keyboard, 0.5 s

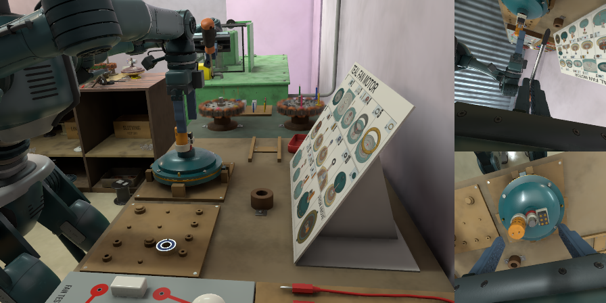R -104 235 813, 0 100 1, 14 -1 99, 92. L -52 115 1046, -1 26 -97, 100 1 0, 5. Base. Camera 386, -2 36 93, 100 5 0

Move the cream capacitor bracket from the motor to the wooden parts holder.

R> a11 f39 w3 L> x5
